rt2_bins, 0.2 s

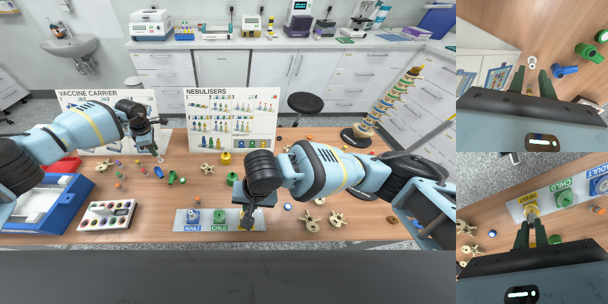R 339 -65 115, 0 3 -100, 10 99 3, 13. L 604 325 75, 0 -1 -100, -96 -28 0, 29. Base. Head 0 50. Camera 169 0 593, 64 0 -77, 0 -100 0

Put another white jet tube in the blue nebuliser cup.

0 129 128 119 128 128 128 233 128 128 128 128 128 128 188 128 128 128 128 128
